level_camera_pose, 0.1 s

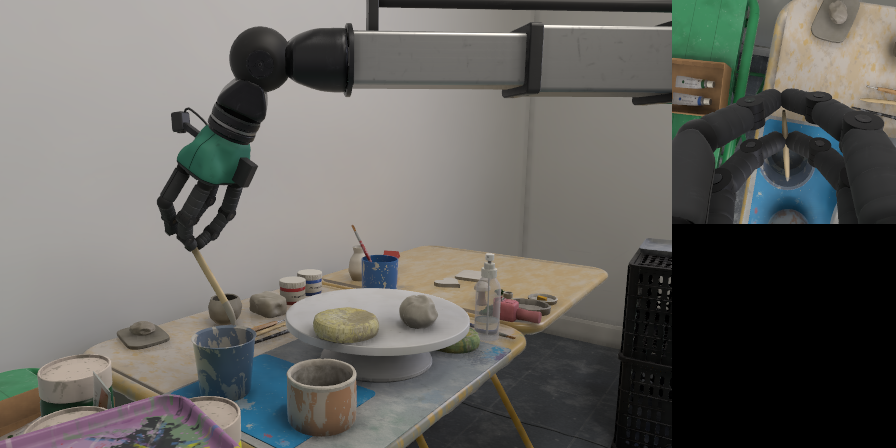R -197 124 709, -45 87 21, 47 3 88, 0, tips 18 -8 146, 18 5 146, -18 9 146, -18 -7 146. Camera 337, 0 16 99, 100 0 0
R451531427455587521547503588000t500500500i500500500m500500500r500500500

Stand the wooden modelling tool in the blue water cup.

R451534427455587521547503588000t500503499i500497499m500496499r500504499
